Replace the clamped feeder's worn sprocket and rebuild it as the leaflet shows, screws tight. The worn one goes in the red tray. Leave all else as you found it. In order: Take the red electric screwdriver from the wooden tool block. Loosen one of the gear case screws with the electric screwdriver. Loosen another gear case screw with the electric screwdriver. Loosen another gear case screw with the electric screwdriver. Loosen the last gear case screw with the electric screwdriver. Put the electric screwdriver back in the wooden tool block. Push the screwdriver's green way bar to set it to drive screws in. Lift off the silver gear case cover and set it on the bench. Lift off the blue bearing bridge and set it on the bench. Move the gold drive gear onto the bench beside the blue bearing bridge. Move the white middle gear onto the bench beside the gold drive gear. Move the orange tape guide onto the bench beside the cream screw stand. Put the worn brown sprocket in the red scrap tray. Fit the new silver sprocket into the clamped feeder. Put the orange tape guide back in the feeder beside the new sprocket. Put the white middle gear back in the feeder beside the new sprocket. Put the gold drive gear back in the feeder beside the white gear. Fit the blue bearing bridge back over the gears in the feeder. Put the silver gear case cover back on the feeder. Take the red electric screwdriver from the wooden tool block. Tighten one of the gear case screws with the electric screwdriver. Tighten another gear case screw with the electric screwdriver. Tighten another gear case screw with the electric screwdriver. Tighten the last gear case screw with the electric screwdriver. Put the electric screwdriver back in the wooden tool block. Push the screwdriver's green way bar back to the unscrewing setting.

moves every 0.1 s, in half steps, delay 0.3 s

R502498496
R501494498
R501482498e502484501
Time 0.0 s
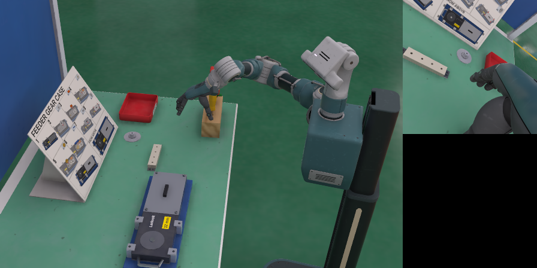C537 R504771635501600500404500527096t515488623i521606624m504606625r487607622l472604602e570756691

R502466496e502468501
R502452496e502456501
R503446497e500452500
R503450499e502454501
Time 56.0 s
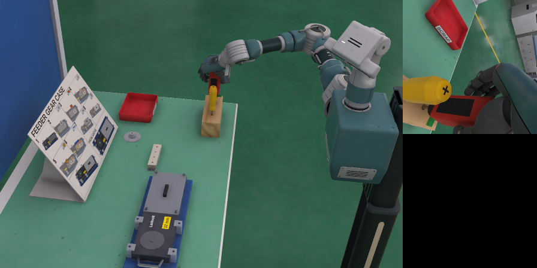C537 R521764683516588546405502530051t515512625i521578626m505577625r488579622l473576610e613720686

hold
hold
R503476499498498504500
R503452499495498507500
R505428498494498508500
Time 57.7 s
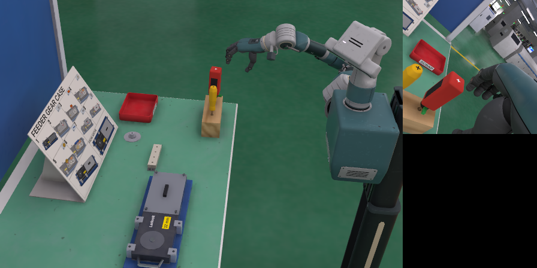C537 R545746681471593523410465525062t515508625i521585626m504585625r488586622l472588610e652742678

R488576501493498510500e531500479
R486578503494498508500e526482490
R488576503496498509500e519478495
R488572501495498511500e511488496
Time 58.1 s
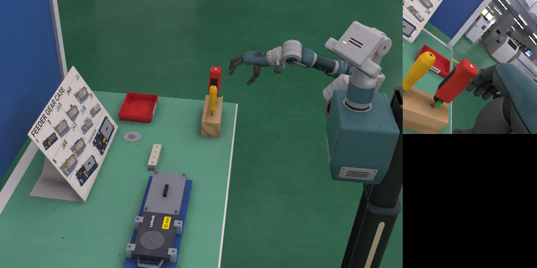C537 R546760681460590516414457526062t515508625i521585626m504585625r488586622l472588610e665753669

R488568501496498509500e502510495
R491552500498500505500
R492534499498500504500
R492518499
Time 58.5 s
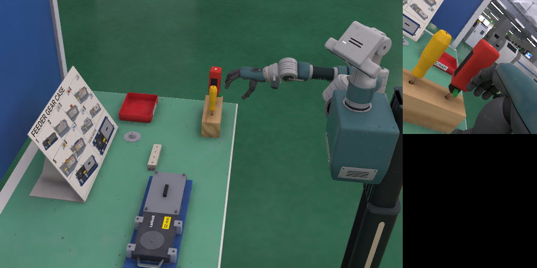C537 R543777682453588512416452527062t515508625i521585626m504585625r488586622l472588610e669750667

R491510500
R489506500
R489506500
R491504500
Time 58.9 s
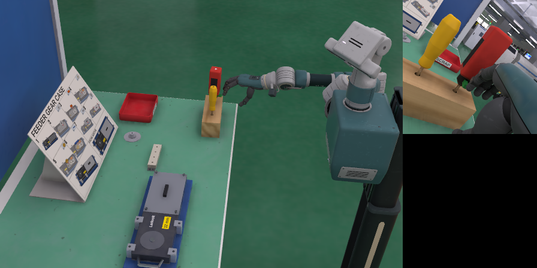C537 R542784683451587511418450527062t515508625i521585626m504585625r488586622l472588610e668754666

R491506500
R489508500i500502499
R489506500i500504499
hold
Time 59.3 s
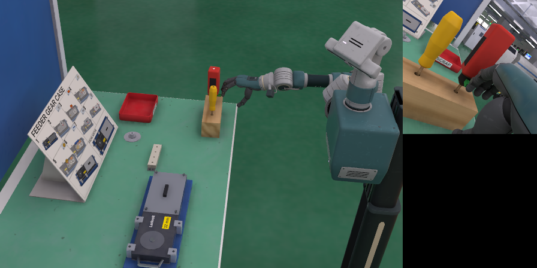C537 R540785683451587511418450527061t515508625i521583626m504585625r488586622l472588610e666754667

Ri500501500
R499500497m501501500
hold
Ri500499500m501502500
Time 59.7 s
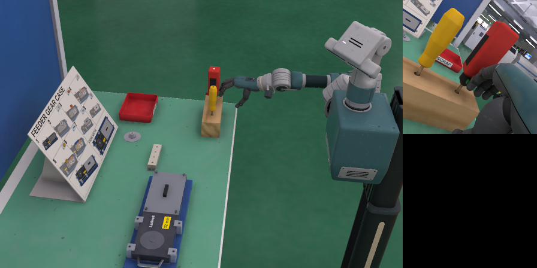C537 R538786683451587511418450527062t515508625i521586625m503584625r488586622l472588610e664755668

hold
R502494496
R507486494
R511478494
R513474495
R513464495502500496500m500499500e511482500
R514450493503502493500e508472506
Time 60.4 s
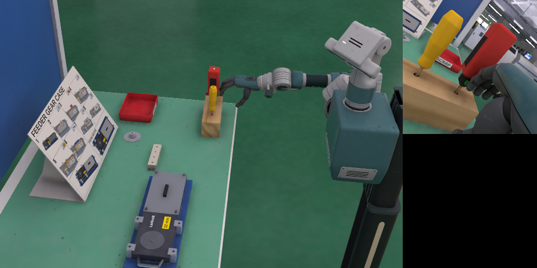C537 R539785683451587511418450527062t515508625i521585625m504586625r488586622l472588610e665754667

R517432492504502491500e507462509
R518416493505502489500e504462511
R518406493507502488500e494466513
R519406491507502488500e492470514
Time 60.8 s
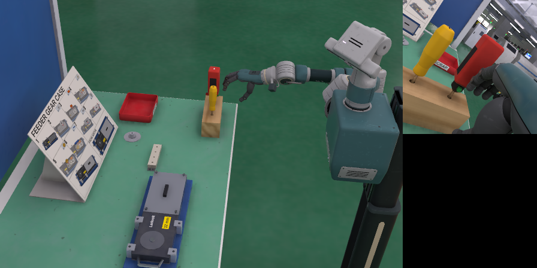C537 R542776683453588512417452527062t515508625i521585625m504586625r488586622l472588610e667750668

R517418490505502489500e492474514
R514432493504500491500e488484512
R509450495503500493500e489492510
R506466496
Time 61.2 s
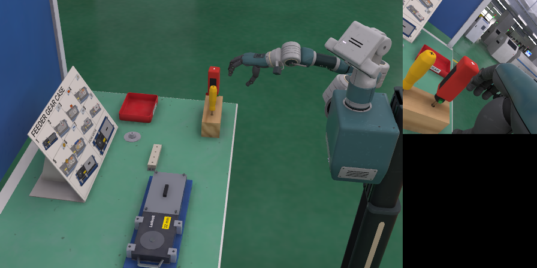C537 R547757681461591517413458526062t515508625i521585625m504585625r488586622l472588610e667743670

R503480497502502496500
hold
hold
hold
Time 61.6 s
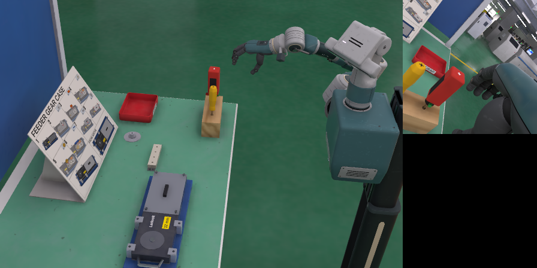C537 R549746681466592519411462526062t515508625i521585625m504585625r488586622l472588610e664740673

hold
hold
R496500498
hold
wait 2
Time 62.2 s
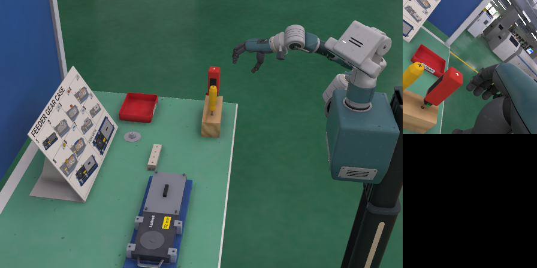C537 R550745681467592520411463526062t515508625i521585625m504585625r488586622l472588610e664739673

hold
Rt500498500i500503501m500501500r500499500
Rt500492500i501507501m500507500r500484496l501493501
Rt500485500i502515501m501514501r501461478l504468495
Rt500482498i502514499m502518500r502459459l507452474
Rm502514500r503473456l505462454
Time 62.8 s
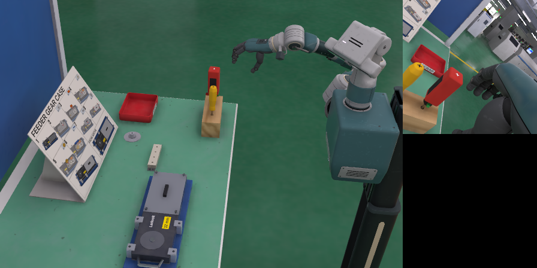C537 R549745681467592520411463526064t515507625i521587626m504586625r488585621l472588610e663739673

Ri501505498m501508499r502491470l502485457
Rl500499478
Rr500499494l500501493
Rr500501496l500501497
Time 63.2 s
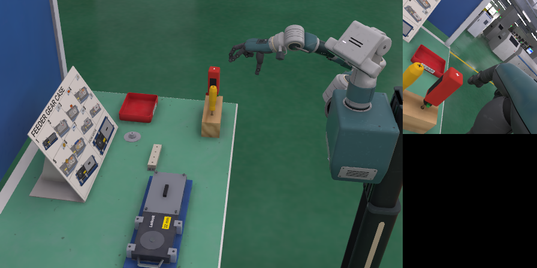C537 R549745681467592520411463526096t514489623i523599626m506605626r490540577l479537574e663739673

Rl500501498
R498498495t500508502i500501500m500498500
R488500477500498500500t500513502i500495500m500492500
R476504455499498497500t500516501i500491499m500488500
R461508430498498495500t500512500i500491499m500488500e448480530
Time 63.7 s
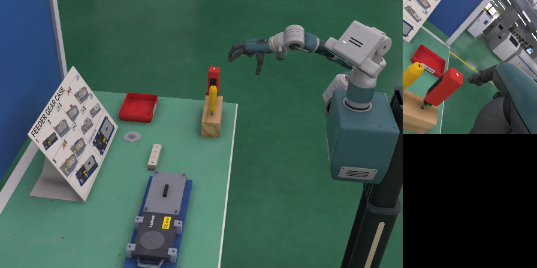C537 R549745681467592520411463526096t515488623i523601626m506607625r490540567l478539560e663739673

R451508413497496492500t500510499i500491499m500488500e427472538
R446508404495496491500t500512500i500488500m500488500e411462540
R445510402495496491500t500515500i500487500m500488500e397458536
R445510402497494492500t500513500i500487500m500488500e390454528
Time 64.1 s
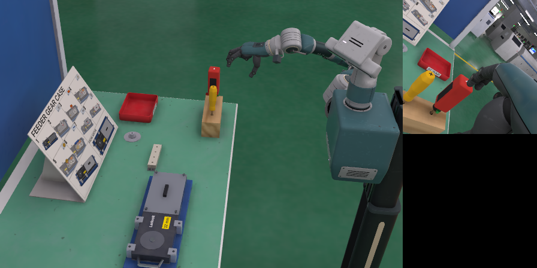C537 R544746672469593519410465525074t515504624i523592625m506595625r490540566l479539560e657736677

R447510402497494492500t500510500i500488500m500488500
R447512402495496491500t500508500i500489500m500488500
R447512402495496491500t501499500i500499500m500499500
R448516403497496492500t501510497i500495499m500495498r500500498l500500498
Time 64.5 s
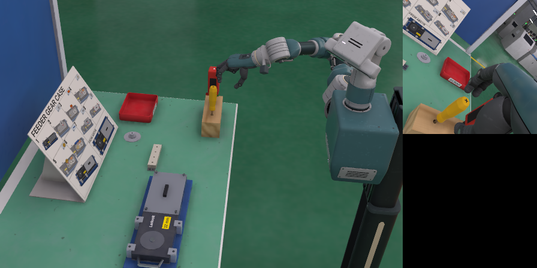C537 R532748652474595515407471523044t515519624i523578625m506580625r490540566l479539560e634727685

R450518404497496492500t500502500i500497500m500496500r500500499l501500500e380462474
R449522406497496492500t500507498i500496499m500495499l500500499
R449522406497496492500t501516496i499492498m500491498r500500498l500500498
R449528406495496491500t500497501i500501501m500501501r500500501l500500501
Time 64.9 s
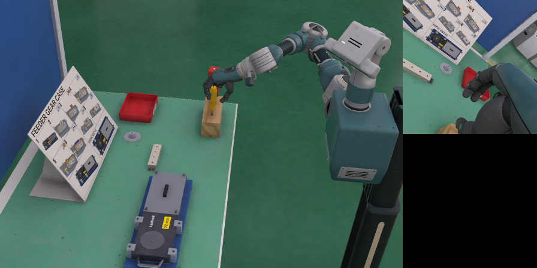C537 R520752631480597511405478521030t515525624i523570625m506572625r490540566l478539559e606717685

R449530406494496493500t501504500i500498500m500497500r500500499l501500500
R451534407496496494500t499490503i501504502m500503502r500500502l500500502
R452536409496494494500i501502500e416500433
R452536409496494494500
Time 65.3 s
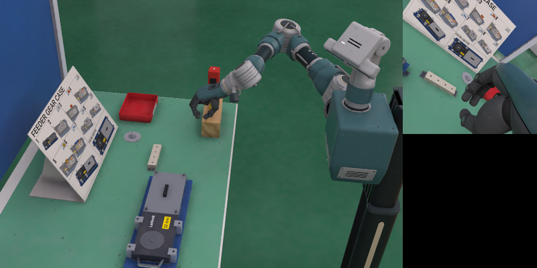C537 R509757610486599508403485519011t516538621i523563624m506564624r490540564l479539558e580712675

R452536409496496494500
R450538409496496494500
R450538410496496494500
R453538412496496494500
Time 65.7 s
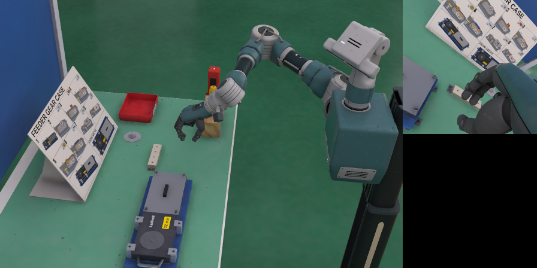C537 R498765591492600504402491516023t515528624i524566625m506566626r490540566l478539560e560712660

R456538415496496494500
R465542435497498497500
R477542457498498499500
R489534480
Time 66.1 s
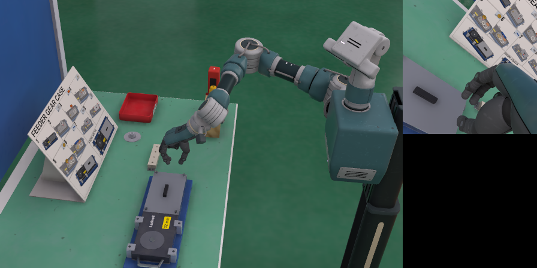C537 R487774571498600501401498513024t515528624i524567625m506566626r490540566l478539560e547716643

R499524493
R503512499
R503504499
R501500498500500500500
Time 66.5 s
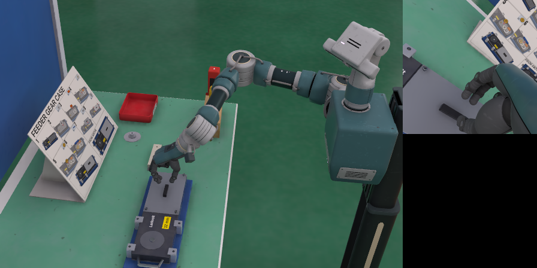C537 R481783561500600500401500512024t515528624i524567625m506566626r490540566l478539560e541721633

hold
R501500498
R503514497
R503528497
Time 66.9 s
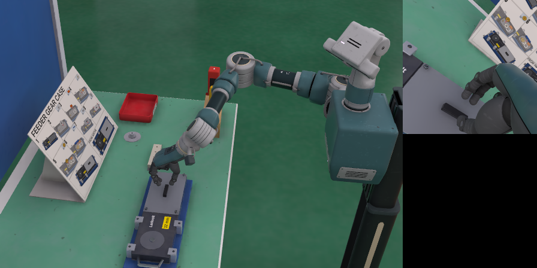C537 R481785561500600500401500512024t515528624i524567625m506566626r490540566l478539560e541722633

R502532496
R501530498
R501522498
R501512498
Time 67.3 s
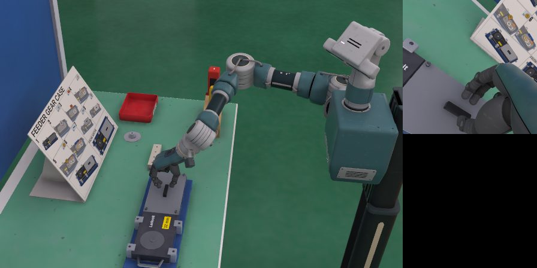C537 R481788561500600500401500512024t515528624i524567625m506566626r490540566l478539560e541724632

R502508496
R503510497
Rt501499500
hold
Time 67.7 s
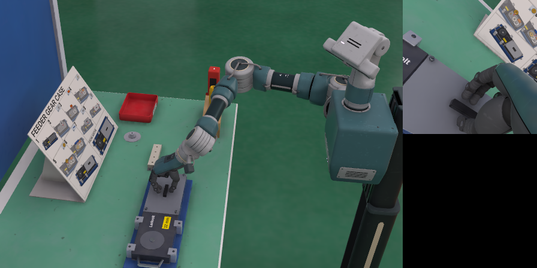C537 R481793561500600500401500512024t515528624i524567625m506566626r490540566l478539560e541727632

hold
hold
R503506497
R504504495t502499501
R506502496
